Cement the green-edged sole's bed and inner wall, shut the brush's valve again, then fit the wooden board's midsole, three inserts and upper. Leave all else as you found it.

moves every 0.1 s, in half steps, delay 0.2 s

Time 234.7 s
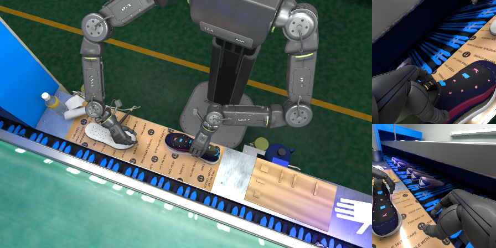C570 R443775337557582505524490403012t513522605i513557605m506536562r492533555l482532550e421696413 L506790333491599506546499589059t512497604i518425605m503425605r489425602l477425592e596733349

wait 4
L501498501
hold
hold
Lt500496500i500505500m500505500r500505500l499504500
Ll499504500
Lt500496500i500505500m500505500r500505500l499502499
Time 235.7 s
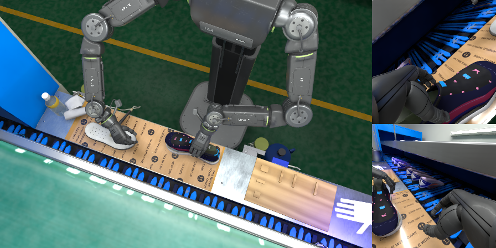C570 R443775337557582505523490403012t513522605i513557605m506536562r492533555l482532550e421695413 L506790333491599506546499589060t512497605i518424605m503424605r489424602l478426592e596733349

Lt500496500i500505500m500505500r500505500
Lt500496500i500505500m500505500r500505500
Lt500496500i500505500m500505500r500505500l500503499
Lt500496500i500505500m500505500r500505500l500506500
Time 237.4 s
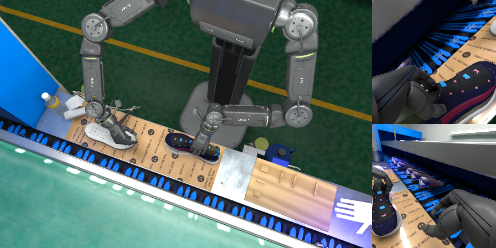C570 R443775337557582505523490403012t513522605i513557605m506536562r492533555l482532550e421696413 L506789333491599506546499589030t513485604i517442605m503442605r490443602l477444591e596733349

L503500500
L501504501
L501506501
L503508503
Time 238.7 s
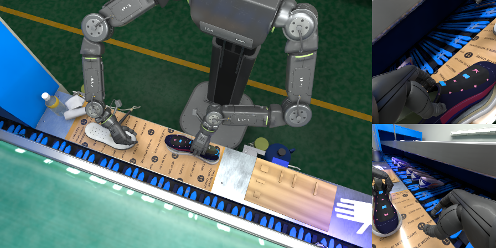C570 R443775337557582505523490403012t513522605i513557605m506536562r492533555l482532550e421696413 L506790333490599506544499590028t513484604i518443605m503443605r490445601l477447592e596733349

Lt500487498i499507498m501503499
Lt500496500i500503500m500501500r500501500l500501500
L501498501t500501500i501500500m499500500r500500499l500499500
Li501499500m499499500r500499500l500498500
Lt500501500i500499500m500498500r500498500l500497500
Lt500501500i500498500m500498500r500497500l500497500
Lt500504500i500494500m500494500r500493500l500493500
Lt500502499i500494499l500490500
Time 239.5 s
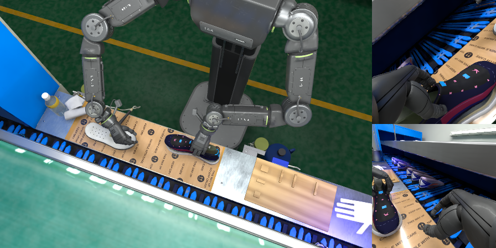C570 R443775337557582505523490403012t513522605i513557605m506536562r492533555l482532550e421695413 L506790333490599505544499590034t513487605i518440606m503441606r490443602l477444592e596733349

Lt500500499i500496500r500495500
Lt500497500i499499500m501499500l500495500
Lt500500501i499498500m501497500r500496500l500495500
Lt500507501i500492500m500491500r500491500l500491500
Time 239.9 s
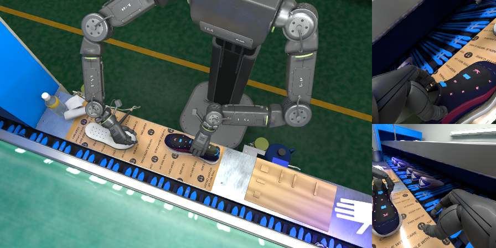C570 R443775337557582505523490403012t513522605i513557605m506536562r492533555l482532550e421695413 L506790333490599506544499590041t513489604i518434606m503435606r490436602l477434592e596733349

Lt500511500i500490500m500490500r500489500
Lt500508500
Lt500503499l500497499
hold
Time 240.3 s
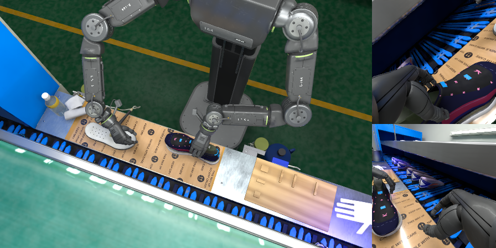C570 R443775337557582505523490403012t513522605i513557605m506536562r492533555l482532550e421695413 L506790333490599505544499590057t513496605i518426606m503426606r490426602l477425592e596733349

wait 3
L501496501t500505501i500495500m500494500r500495500l500496498
L501492501t500510500i500491500m500489500r500492500l500492497
L501482501t500512499i500488499m500487500r500490500l500491496
L501472501l499492496
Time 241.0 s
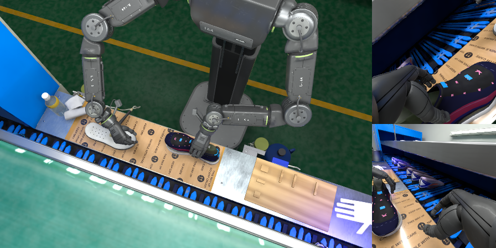C570 R443775337557582505523490403012t513522605i513557605m506536562r492533555l482532550e421695413 L506790333490599505544499590063t513499604i518423606m503423606r490422602l477422591e596733349

L500456503m500496499r500495500l499494497e499486484
L499440504501498501500r500497500e499484482
L506416511501490510500e514484486
L521400518501480521500r500499500e534490497
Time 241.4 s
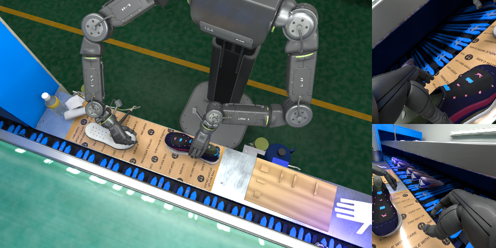C570 R443775337557582505523490403012t513522605i513557605m506536562r492533555l482532550e421695413 L506786333490599505544499590081t513510603i518412605m503411606r490412602l477414587e596732348

L548410528503464537500
L572432536504452547500
L589450538504444555500
L593460540506440559500
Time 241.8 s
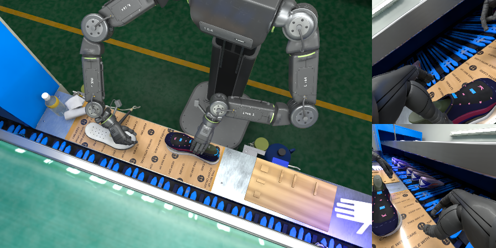C570 R443775337557582505524490403012t513522605i513557605m506536562r492533555l482532550e421695413 L508771335480598505535502594081t513511603i518413605m503411605r489410602l476412586e601730348

L593466543504440561500e609508606
L589468541504440558500e599510630
L576474537504450550500e579508630
L562480528501460538500e556502613
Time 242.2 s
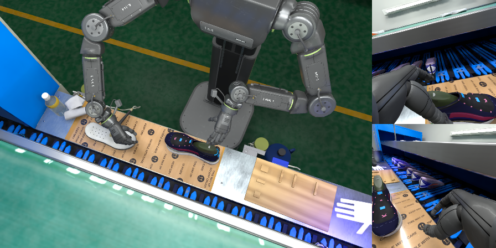C570 R443775337557582505524490403012t513522605i513557605m506536562r492533555l482532550e421696413 L521763341449586496501505600081t513511603i518413605m503411605r489410602l476412586e620732361

L540488517501474524500e532500575
hold
hold
hold
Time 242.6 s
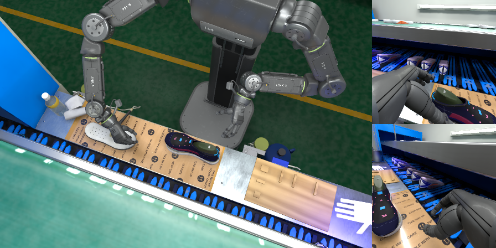C570 R443775338557582505524490403012t513522605i513557605m506536562r492533555l482532550e421696413 L531759346433572483476501597081t513511603i518413605m503411605r489410602l476412586e631733379

hold
hold
hold
hold
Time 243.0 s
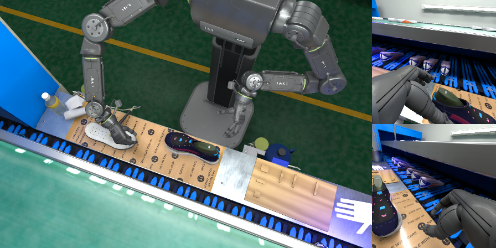C570 R443775337557582505524490403012t513522605i513557605m506536562r492533555l482532550e422696413 L532759346432571482474500597081t513511603i518413605m503411605r489410602l476412586e631733381

hold
hold
hold
hold
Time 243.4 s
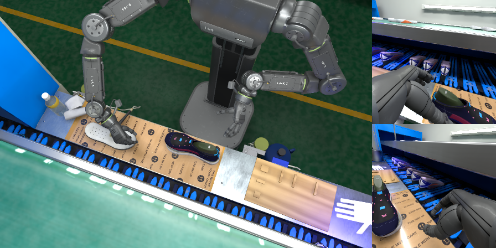C570 R443775337557582505523490403012t513522605i513557605m506536562r492533555l482532550e422696413 L532759346432571482474500597081t513511603i518413605m503411605r489410602l476412586e631733381

hold
hold
hold
hold
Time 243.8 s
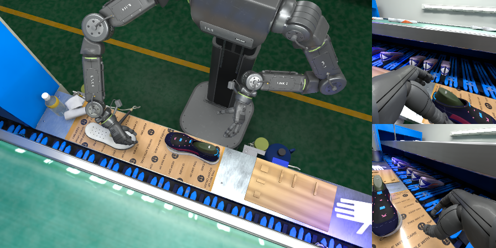C570 R443775337557582505523490403012t513522605i513557605m506536562r492533555l482532550e422696413 L532759346432571482474500597081t513511603i518413605m503411605r489410602l476412586e631733381

done
